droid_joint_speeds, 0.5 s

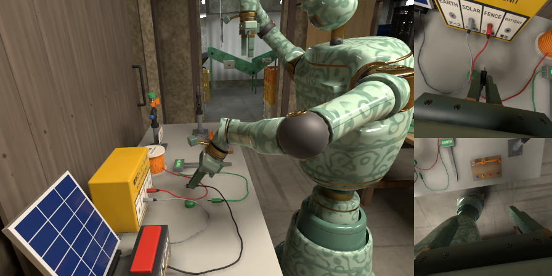R joints 165 59 -108 118 -97 140 -172, 308 -272 433, 0 0 -100, 0 -100 0, 110. L joints 92 32 -104 105 65 -79 106, 571 113 68, 57 -4 -82, -8 -100 0, 13. Torso joints 286. Base. Camera 571 813 499, -7 -93 -37, -100 9 -4

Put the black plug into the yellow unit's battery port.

[0.00, 0.00, 0.00, 0.00, 0.00, 0.00, 0.00, 0.00, -0.03, -0.47, 0.07, -0.88, 0.13, 0.32, -0.48, 1.00, 0.000, 0.000, 0.000, 0.000]
